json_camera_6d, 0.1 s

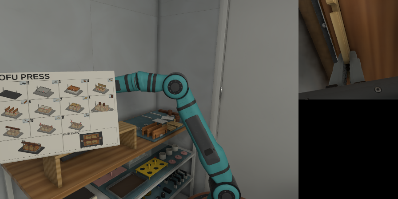R -415 177 1097, -1 97 23, 77 16 -62, 8. Base. Camera 489, 1 -98 -22
{"arm": {"position": [-0.415, 0.177, 1.097], "rotation": [0.637, -0.172, 0.751, 0.770, 0.160, -0.617], "gripper": 0.008}, "base": [0.000, 0.000, 0.000]}

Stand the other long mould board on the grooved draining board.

{"arm": {"position": [-0.415, 0.178, 1.098], "rotation": [0.638, -0.174, 0.750, 0.770, 0.152, -0.619], "gripper": 0.000}, "base": [0.000, 0.000, 0.000]}
